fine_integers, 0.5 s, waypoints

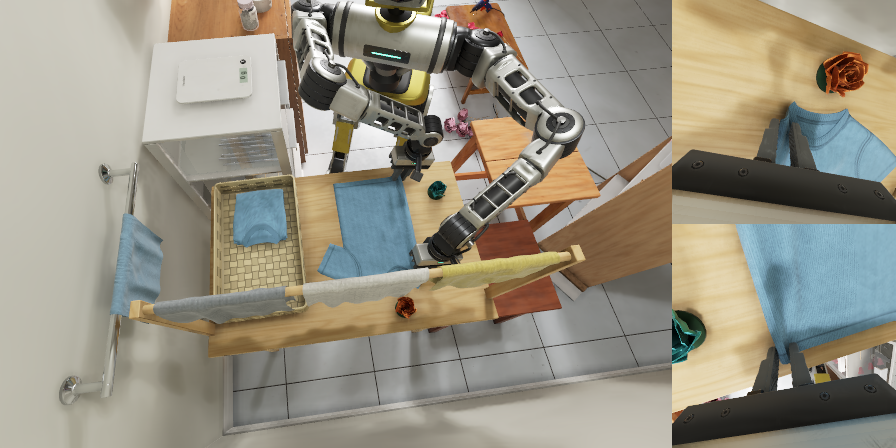R 286 112 23, 7 -17 -98, 36 -91 19, 16. L 565 222 25, 23 -11 -97, 36 -91 18, 16. Base. Camera 838 57 885, -38 -10 -92, -25 97 0
28571,11171,2293,29053,5542,536,1623,56475,22197,2453,29191,5816,3028,1587,0,0,0

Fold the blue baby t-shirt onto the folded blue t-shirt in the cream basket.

28419,11650,3923,29587,5639,405,3699,56305,22682,4133,29724,5839,3031,3663,1,4,2
